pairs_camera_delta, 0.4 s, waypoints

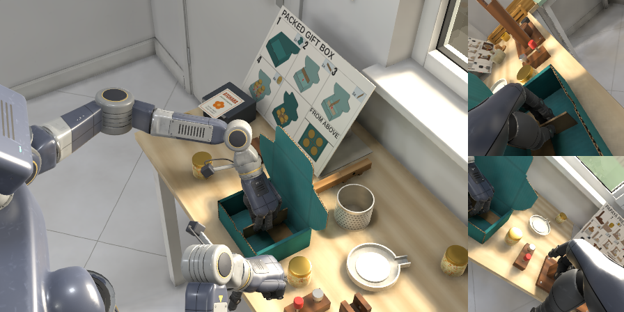R 49 267 1237, 1 68 74, 86 -38 33, 72, tips 15 -12 123, 16 105 124, 6 44 74, -10 40 67, -22 39 60. L 58 168 1561, 2 68 74, -51 -63 59, 0, tips 15 -39 124, 23 -52 126, 6 -53 125, -10 -40 63, -21 -39 57. Base. Camera 2104, -1 -68 -74

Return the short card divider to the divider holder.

R: grip=-1 thumb thumb_x=+0 thumb_y=+0 thumb_z=+0 index index_x=+0 index_y=+0 index_z=+0 middle middle_x=+0 middle_y=+0 middle_z=+0 ring ring_x=+0 ring_y=+0 ring_z=+0 little little_x=+0 little_y=+0 little_z=+0 | L: position x=+0 y=-2 z=-2 thumb thumb_x=+1 thumb_y=-8 thumb_z=-2 index index_x=-1 index_y=+5 index_z=-2 middle middle_x=+0 middle_y=+5 middle_z=-1 ring ring_x=+0 ring_y=+0 ring_z=-4 little little_x=+0 little_y=-1 little_z=-3 | base forward=+0 left=+0 turn_left=+0.0
